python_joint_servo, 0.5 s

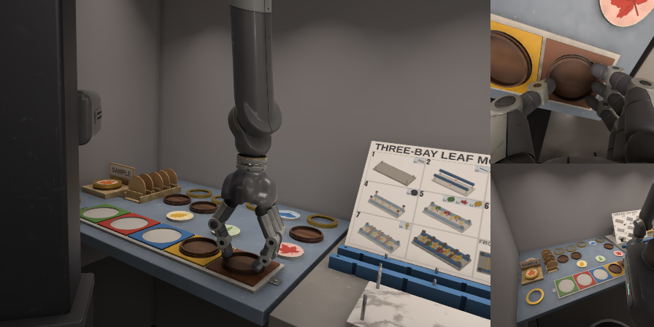R joints 95 45 5 128 -25 10 54, 55 -393 43, 0 0 -100, -58 -81 0, 59, tips 0 -40 176, 30 36 177, 0 43 178, -30 36 177. Torso joints 920. Base. Camera -583 -176 358, 94 -30 -19, -29 -95 7
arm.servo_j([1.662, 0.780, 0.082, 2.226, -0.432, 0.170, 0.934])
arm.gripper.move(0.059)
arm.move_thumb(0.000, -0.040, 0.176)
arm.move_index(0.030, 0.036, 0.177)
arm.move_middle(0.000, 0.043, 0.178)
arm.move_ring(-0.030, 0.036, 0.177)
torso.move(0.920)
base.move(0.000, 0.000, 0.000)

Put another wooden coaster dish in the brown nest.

arm.servo_j([1.665, 0.773, 0.085, 2.229, -0.432, 0.176, 0.931])
arm.gripper.move(0.067)
arm.move_thumb(0.000, -0.048, 0.176)
arm.move_index(0.030, 0.046, 0.177)
arm.move_middle(0.000, 0.046, 0.178)
arm.move_ring(-0.030, 0.046, 0.177)
